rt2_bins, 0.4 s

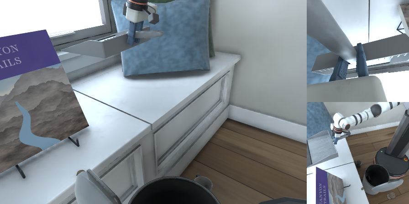R 427 -598 760, 23 -20 -95, 67 75 0, 24. Camera 471 133 925, -13 -86 -50, -98 17 -5

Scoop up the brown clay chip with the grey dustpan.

0 128 128 142 128 128 128 255
